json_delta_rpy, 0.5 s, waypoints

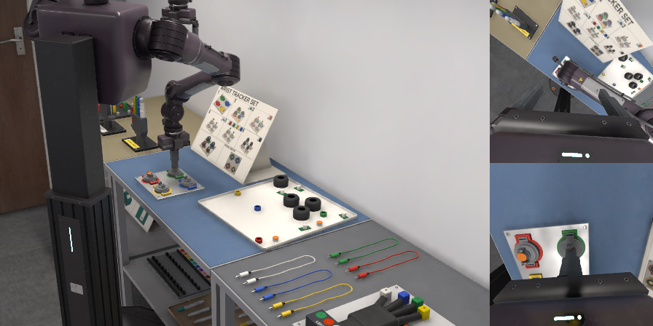R 405 -28 50, 0 0 -100, 81 -58 0, 0. L 440 -49 500, 0 0 -100, 0 -100 0, 110. Base. Camera -1491 -1171 971, 84 38 -38, 41 -91 0

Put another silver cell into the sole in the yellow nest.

{"right": {"position": {"x": -0.5, "y": -0.8, "z": 12.0}, "rotation": {"roll": 0.2, "pitch": -0.1, "yaw": -0.5}}, "left": {"position": {"x": -0.2, "y": 0.6, "z": 1.1}}, "base": {"forward": 0.1, "left": 0.0, "turn_left": 0.0}}
